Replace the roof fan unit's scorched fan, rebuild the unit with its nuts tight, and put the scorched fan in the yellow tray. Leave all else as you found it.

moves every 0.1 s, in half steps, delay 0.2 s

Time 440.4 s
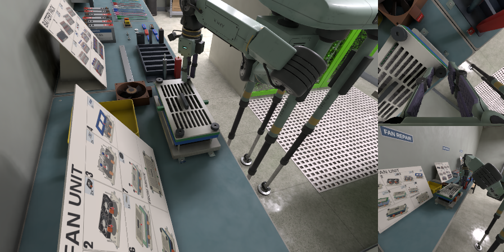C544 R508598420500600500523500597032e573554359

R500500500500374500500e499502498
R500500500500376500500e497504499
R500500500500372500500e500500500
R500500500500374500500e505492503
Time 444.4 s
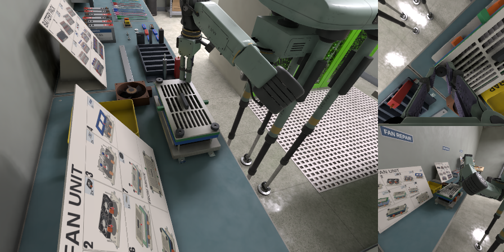C544 R508598420500600500445500417023e562569355

hold
R498500501500450500510e527464506
R498500501500400500509
R500500500500374500500e560420522
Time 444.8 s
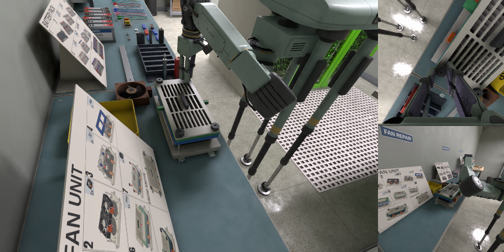C544 R508598420500600500441500419023e563568355

R500500500501372502500
R500500500500374500500e535454516
R500500500500372500500e513484506
R500500500502372499500e506500498
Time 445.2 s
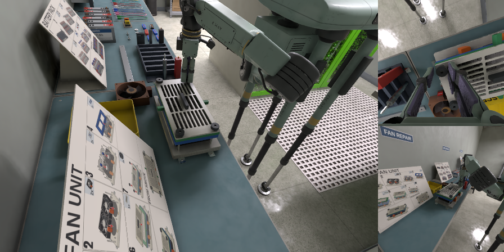C544 R508598420500600499523499403032e573554359

R499500498501372502500e504502499
R500498500500376500500e499504496
R500500500500374500500e497504499
R500500500500374500500e500500500
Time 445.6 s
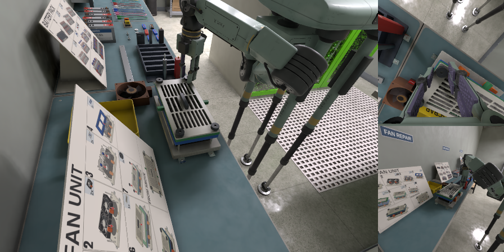C544 R508598420500600500591500458032e573554359

R500500500500372500500e503498501
R500500500500374500500e497504497
R500500500500376500500e497506497
R500500500500374500500e500500500
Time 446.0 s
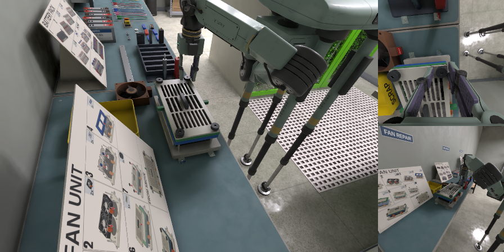C544 R508598420500600500590500544032e573554359

R500500500500372500500e505494503
R500500500500372500500e499502498
R500500500500374500500e499504498
R500500500500372500500e502500499
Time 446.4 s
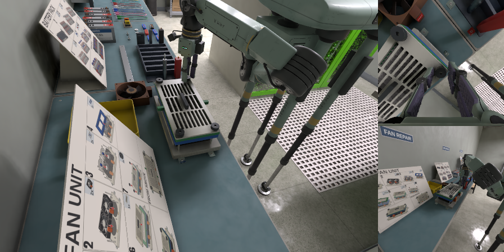C544 R508598420500600500523500597032e573554359

R500500500500372500500e505494503
R500500500500372500500e500500500
R500500500500376500500e497504499
R500500500500374500500e499502498
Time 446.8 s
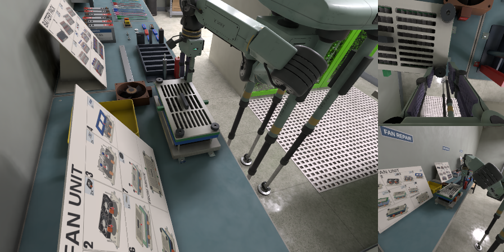C544 R508598420500600500438500579032e573554360

R500500500500372500500e500498500
R500500500500374500500e513480508
R500500500500380500500e514480510
R500500500500424500500
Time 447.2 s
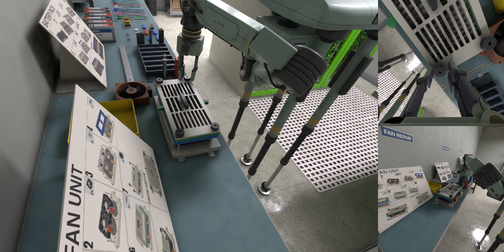C544 R508598420500600500400500501032e574553360

hold
R500500500500494500500
hold
hold
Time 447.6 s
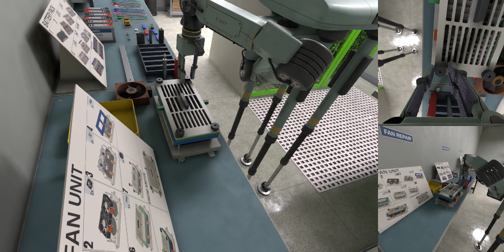C544 R508598420500600500409500458032e576550361

R500500500500550500480e475538481
R500500500500600500500
R498502501500626500500
R497500499500626500500e458556482
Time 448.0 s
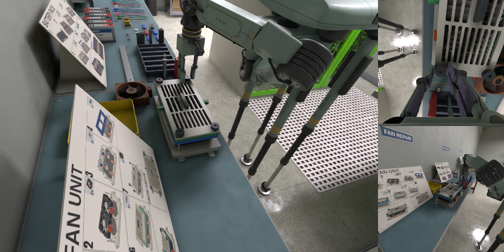C544 R508598420500600500403500477028e571557358

R496500499500626500500e480526492
R496500499501626502500e495508497
R496500499501626502500e503492503
R494500502501626502500e505492503
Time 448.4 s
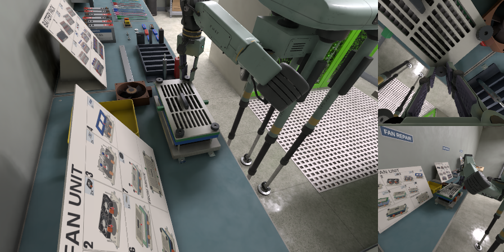C544 R509598420501600500421501562023e566564356

R494500502501626502500e503496501
R494500502501626502500e496504499
R494500502501626502500e495506497
R495500504501628502500e496504499
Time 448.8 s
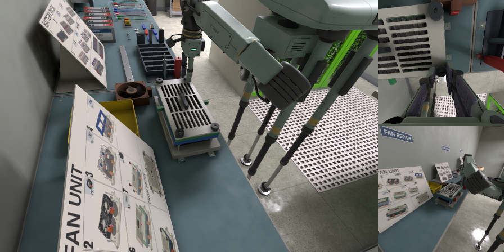C544 R509598419501600500497500600023e566564356

R495500504501628502500e496500501
R495500504503628501500e500500500
R495500504503628501500e500500500
R497500505503628501500e500500500
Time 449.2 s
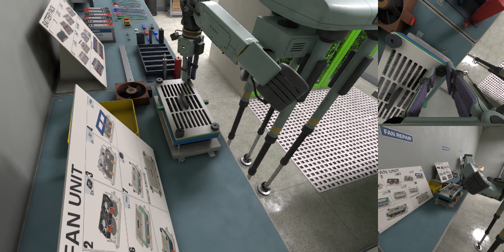C544 R509598419501600499576500565023e566564356

R497500505501630502500e498500501
R499500503500628500500e496504499
R499500503500628500500e503496501
R498500501500626500500e504494501
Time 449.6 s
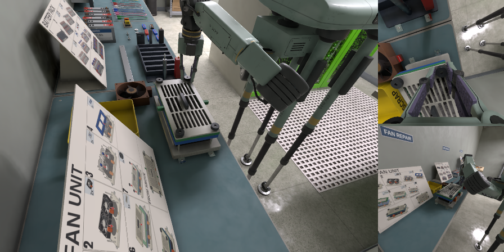C544 R508598420500600500598500482024e566564356

R496500501501628502500e500500500
R496500501501628502500e497506499
R496500501501616502500e501498502
R494500502501600502500e496504499
